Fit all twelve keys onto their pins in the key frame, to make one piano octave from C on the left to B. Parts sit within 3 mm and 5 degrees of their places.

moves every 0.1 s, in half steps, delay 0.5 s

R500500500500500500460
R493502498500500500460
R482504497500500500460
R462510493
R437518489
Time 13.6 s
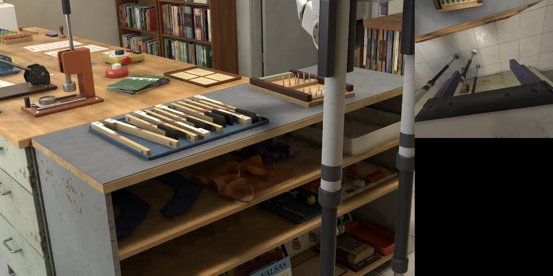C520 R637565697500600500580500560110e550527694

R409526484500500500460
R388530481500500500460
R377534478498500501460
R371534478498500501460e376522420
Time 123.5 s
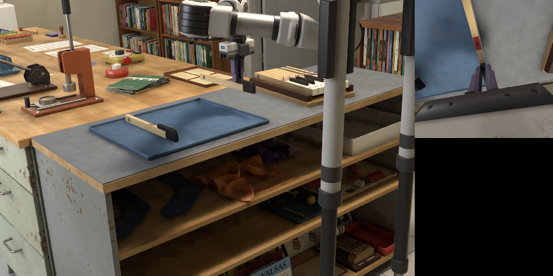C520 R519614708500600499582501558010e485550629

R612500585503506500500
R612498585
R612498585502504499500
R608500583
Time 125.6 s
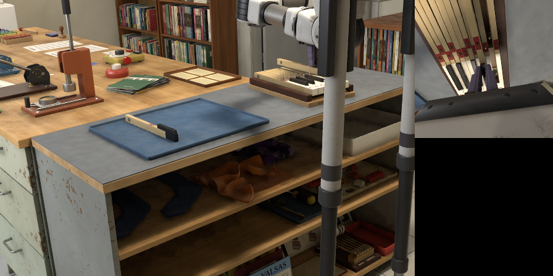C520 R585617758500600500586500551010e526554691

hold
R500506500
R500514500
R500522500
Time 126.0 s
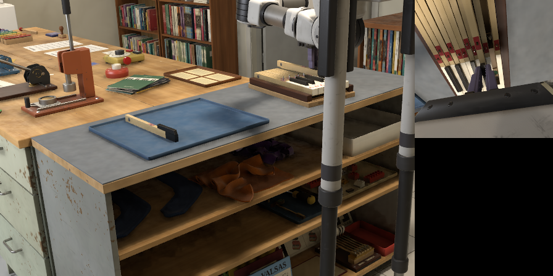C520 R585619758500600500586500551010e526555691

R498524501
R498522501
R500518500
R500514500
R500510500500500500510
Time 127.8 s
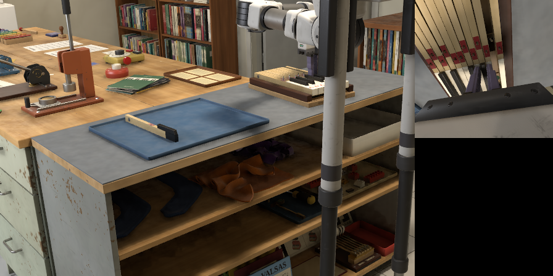C520 R585626758500600500586500551015e526558691

R392496419500456500500
R389500416497440500500
R389500416497422500500e423496397
R389502416499408498500e430496391
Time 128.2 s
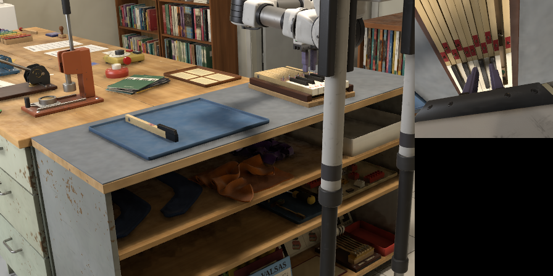C520 R576620752500600501584500554024e517554684

R389502419500400500500
R388502418499396498500
R390500418497396500500
R389500416497396500500
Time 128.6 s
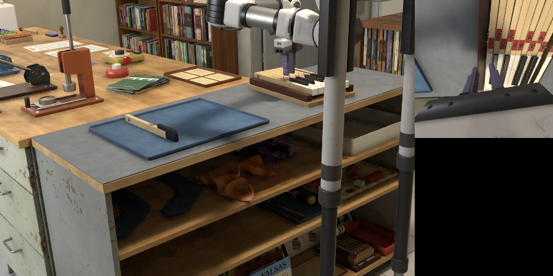C520 R551619733500600501550500587024e499552665

R390500418498396501500
R390500418500394500500
R390500418500394500500
R389500419500396500500
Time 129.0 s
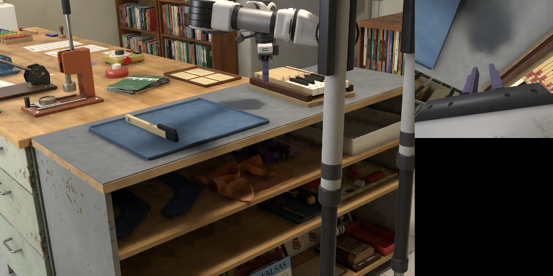C520 R532620719500600501489499599024e488550641

R389500419498396501500
R390500418497396500500
R390500418497398500500
R388500418500402500500
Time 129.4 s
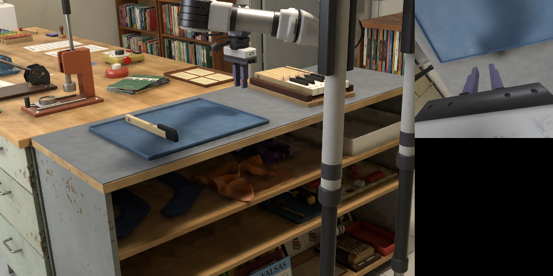C520 R510620702500600501425499566024e485547617

R390500418500412500500
R390502418498424501500e518504439
R392508419498444501500
R396516424500460500500
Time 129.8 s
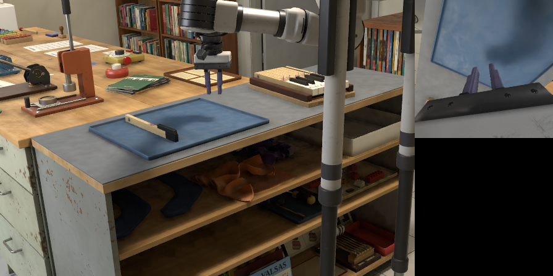C520 R488620685500600500400500500024e487544597

R413528435500478500500
R435540450498490501500
R462538472
R482528489
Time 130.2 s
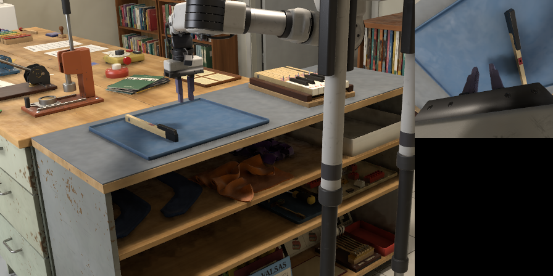C520 R465620669500600499414500448024e490545585

R496516498501500502500
R500510500
R500504500
hold
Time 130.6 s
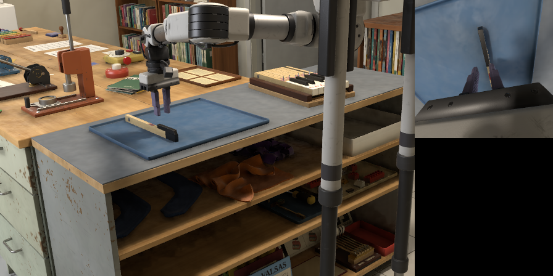C520 R451627658500600499421500439024e491549580

hold
R500510500
R501520502
R501526502
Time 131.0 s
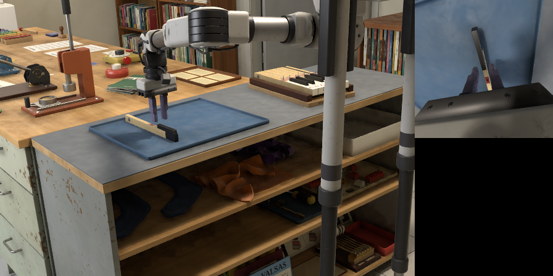C520 R451629658500600500421499439024e491550580

R500522500
R500516500
R500508500500500500476
R500504500
hold
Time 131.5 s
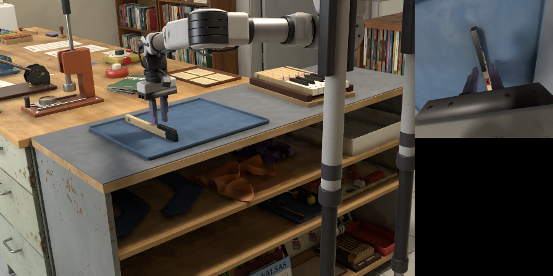C520 R451632658500600500421499439024e491552581

hold
hold
hold
R500498500
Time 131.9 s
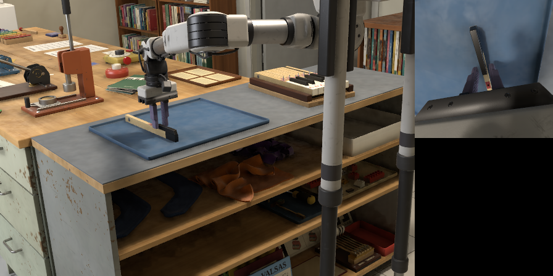C520 R451635658500600499421499439016e490553581

R500488500
R500474500
R500446500
R507424505
R532414525
R562420546
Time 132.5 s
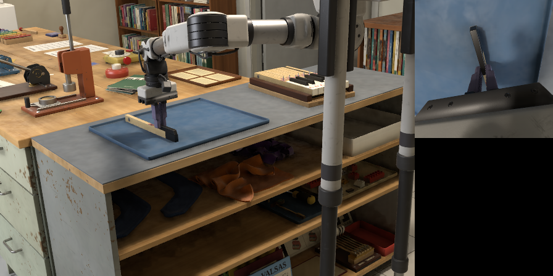C520 R451635658500600499421500439010e490553581

R589446568
R604474576
R611494581499502498500
R611498584500504500500
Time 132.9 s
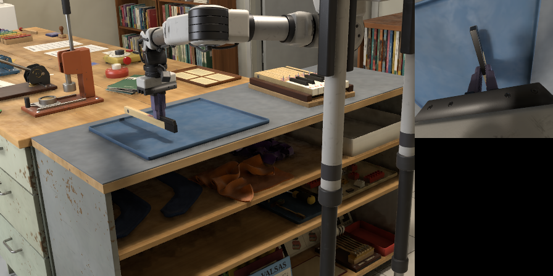C520 R452623659500600500421499439010e492545580

R611498584502504499500
R612498582502504499500
R611500581502504499500
R611500584e488502593
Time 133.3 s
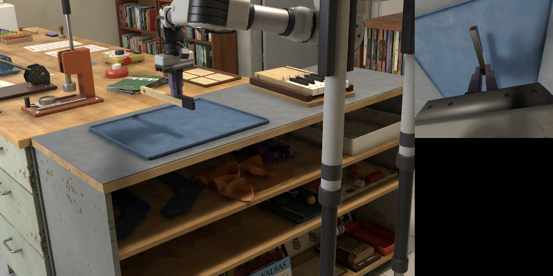C520 R470614672499600499421499439010e490539588

R610500582502504499500
R611500581
R611500581500504500500
R611500584500504500500
